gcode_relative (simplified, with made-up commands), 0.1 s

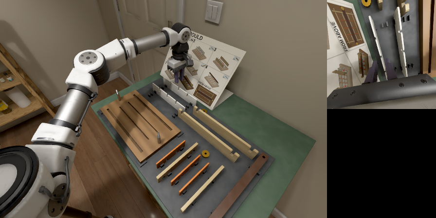R 858 206 119, -1 -1 -100, -100 2 1, 21. Base. Camera 412 -240 596, 40 53 -74, 77 -64 -4

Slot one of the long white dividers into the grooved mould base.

G91 G1 X1.1 Y0.0 Z-6.3 A0.1 B-0.1 C0.3 S21.2
